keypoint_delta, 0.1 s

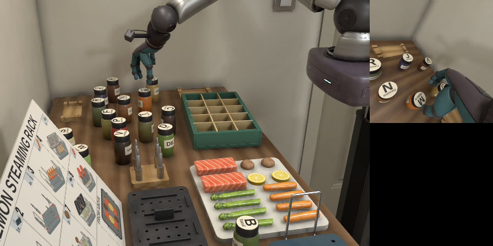R -133 426 1252, 2 100 1, -58 0 81, 56, tips 15 11 124, 24 82 126, 6 82 125, -10 40 66, -22 39 59. Base. Camera 1408, 0 43 90, 100 -1 0

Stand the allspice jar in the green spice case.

R445502545499501508491500490t500500500i500500500m500500501r500500500l500500500
